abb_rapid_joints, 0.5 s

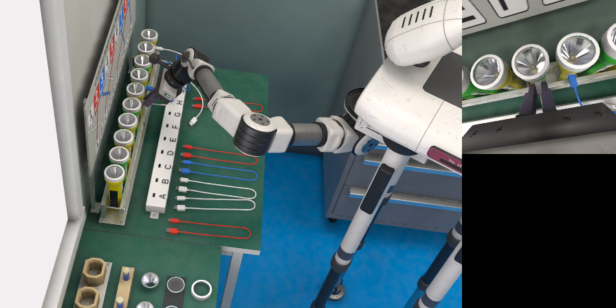R joints -62 108 98 102 110 67 104, 850 163 908, 52 28 -81, 48 -88 0, 11. Torso joints 560. Base. Camera 24 1297 2285, 28 -60 -75, -84 -53 12
MoveAbsJ [-62.3,107.8,97.6,102.3,109.5,67.1,103.6], vmax, fine, tool0;
g_MoveTo 11.4;
Set_torso [560.3];
Set_base [0.0,0.0,0.0];

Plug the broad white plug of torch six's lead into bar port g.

MoveAbsJ [-62.4,107.9,97.5,102.5,109.3,67.2,103.6], vmax, fine, tool0;
g_MoveTo 24.4;
Set_base [-0.1,0.0,0.0];
